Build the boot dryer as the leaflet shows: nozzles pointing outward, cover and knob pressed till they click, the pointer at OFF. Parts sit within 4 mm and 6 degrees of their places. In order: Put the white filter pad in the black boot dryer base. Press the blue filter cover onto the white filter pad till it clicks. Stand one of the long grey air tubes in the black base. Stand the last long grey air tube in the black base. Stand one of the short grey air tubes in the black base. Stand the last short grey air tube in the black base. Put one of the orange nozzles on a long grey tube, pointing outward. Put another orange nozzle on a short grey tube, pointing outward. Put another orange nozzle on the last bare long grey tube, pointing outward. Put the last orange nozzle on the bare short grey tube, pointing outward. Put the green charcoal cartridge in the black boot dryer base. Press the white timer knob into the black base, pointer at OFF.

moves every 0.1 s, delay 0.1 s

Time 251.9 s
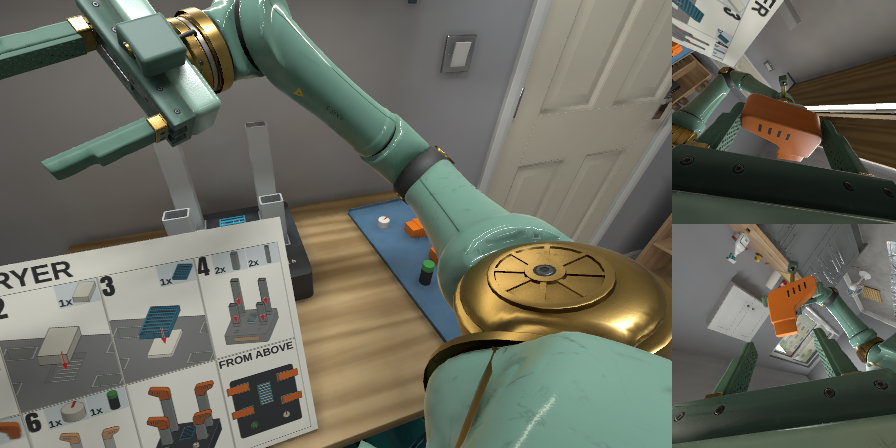C536 R444515307433519428556576467068e534553359 L425530291552496586443424531087e397565181 E442536

L501470499e495478504
L501474500e496483504
L500484500e497490502
hold
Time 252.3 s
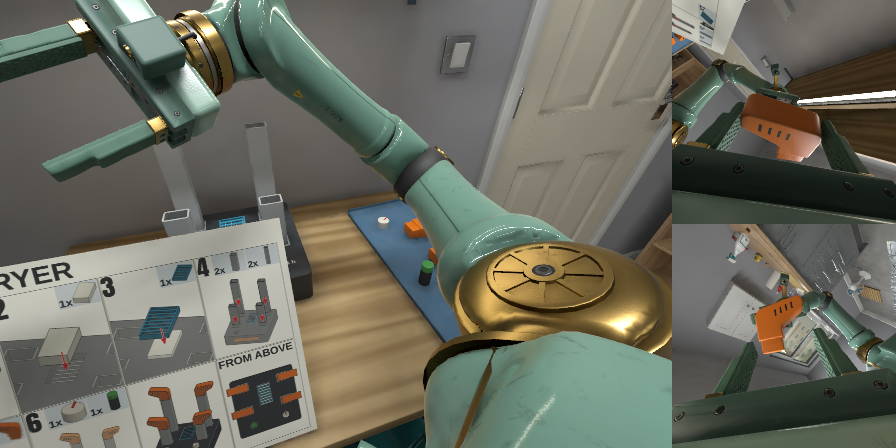C536 R444516307433518428556576467068e534553359 L425519291552496585443424531087e395557182 E442536

hold
hold
B500500499
B499498492
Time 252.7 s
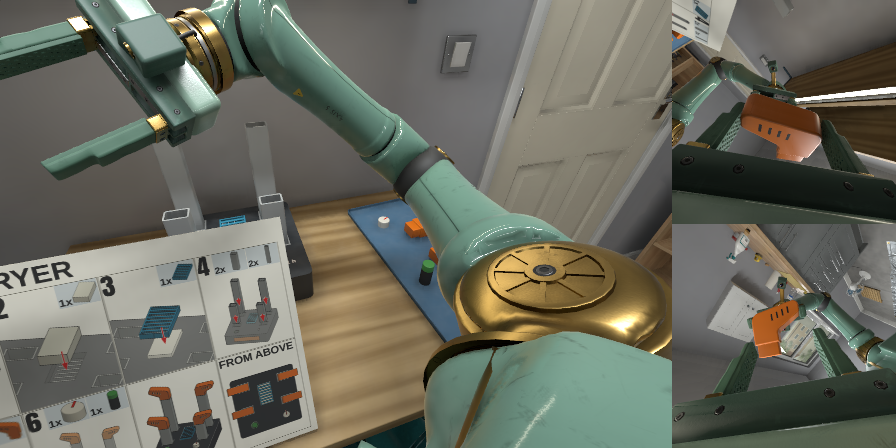C536 R444515307433519428556576467068e534553359 L425518291552496586443424531087e394556182 E442536

B498496480
R503499501500500501500 B498493466
B497490452
B495488442
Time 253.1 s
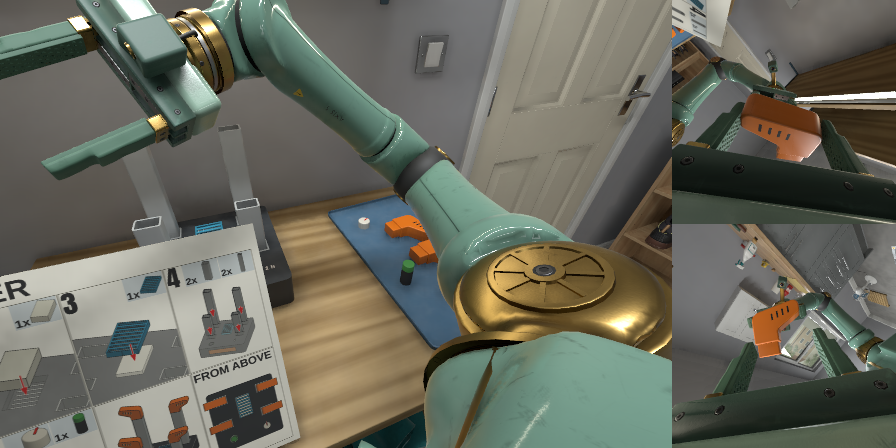C536 R445515307433518428556576468068e532553359 L425518291552496586443424531087e395556180 E442536

B494486433
B494485429
B494485427
B494485428
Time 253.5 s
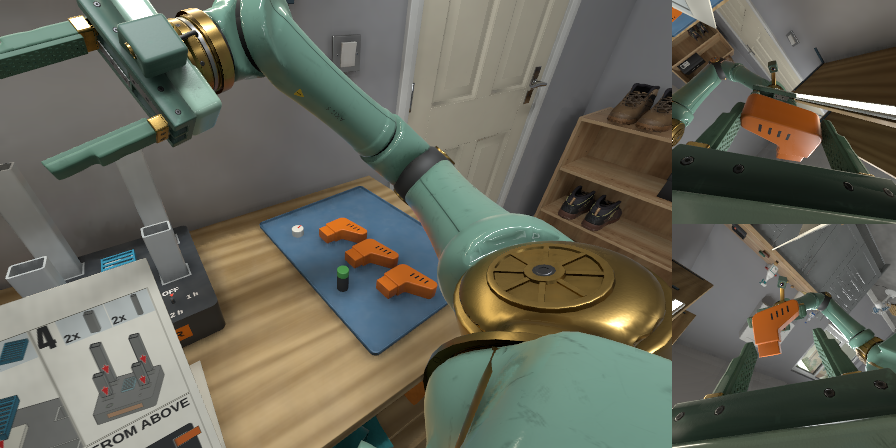C536 R445515307433518428556576467068e530553359 L425518291552496586443424531087e395556178 E442536

B495487435
B495488442
B496490454
B498493466
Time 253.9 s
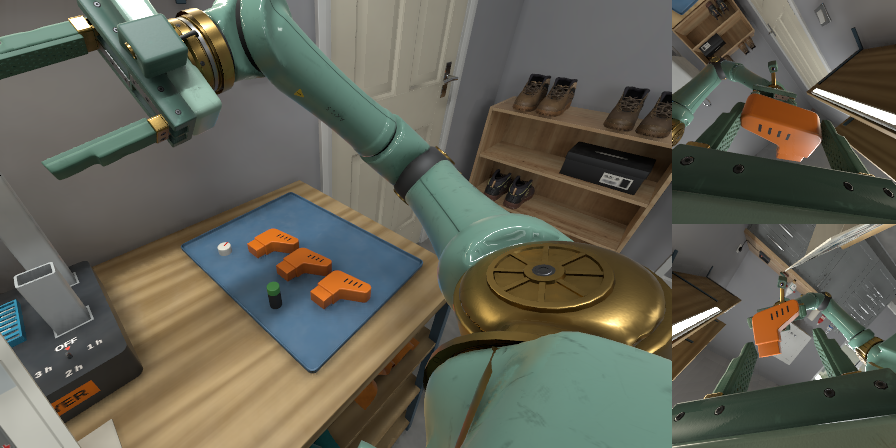C536 R445515307433518428556576467068e531553359 L425518291552496586443424531087e395556179 E442536

B499496481
hold
hold
hold
